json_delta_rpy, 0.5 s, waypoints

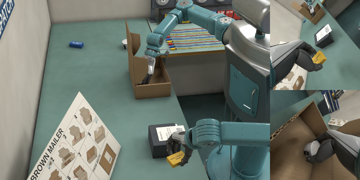R 494 -343 790, 30 -16 -94, 45 89 0, 63, tips 15 11 125, 21 95 127, 4 83 126. L 634 257 903, 17 1 -98, -8 100 0, 36, tips 16 -21 125, 21 -71 125, 4 -71 125. Base. Camera 1056 911 1753, -31 -75 -59, -92 39 -1

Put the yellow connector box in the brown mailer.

{"right": {"position": {"x": 0.1, "y": 0.0, "z": 0.0}, "grip": 0.92, "thumb": {"thumb_x": 0.0, "thumb_y": -13.6, "thumb_z": 0.1}, "index": {"index_x": -0.1, "index_y": 9.1, "index_z": -2.3}, "middle": {"middle_x": 0.0, "middle_y": 13.9, "middle_z": 0.0}}, "left": {"position": {"x": 0.0, "y": 0.0, "z": 0.2}, "grip": 0.22, "thumb": {"thumb_x": 0.8, "thumb_y": -11.0, "thumb_z": -1.9}, "index": {"index_x": -0.3, "index_y": 8.2, "index_z": -1.8}, "middle": {"middle_x": 0.1, "middle_y": 4.3, "middle_z": -1.2}}, "base": {"forward": -0.1, "left": 0.0, "turn_left": 0.0}}
